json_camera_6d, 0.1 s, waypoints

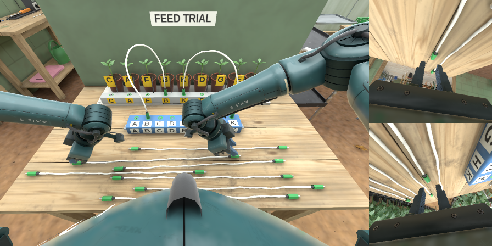R 160 83 505, 65 50 57, 4 -77 64, 26. L -348 102 488, -65 53 55, 10 77 -63, 25. Base. Head 0 48. Camera 481, 0 -67 -74
{"right": {"position": [0.160, 0.083, 0.505], "rotation": [-0.758, 0.391, 0.522, 0.039, -0.771, 0.635], "gripper": 0.026}, "left": {"position": [-0.348, 0.102, 0.488], "rotation": [0.756, 0.355, 0.550, 0.096, 0.770, -0.630], "gripper": 0.025}, "base": [0.000, 0.000, 0.000], "head": [-0.002, 0.836]}

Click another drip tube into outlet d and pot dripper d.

{"right": {"position": [0.170, 0.092, 0.509], "rotation": [-0.718, 0.463, 0.519, 0.003, -0.744, 0.668], "gripper": 0.025}, "left": {"position": [-0.356, 0.111, 0.492], "rotation": [0.717, 0.429, 0.549, 0.060, 0.747, -0.662], "gripper": 0.025}, "base": [-0.001, 0.000, 0.000], "head": [0.000, 0.834]}
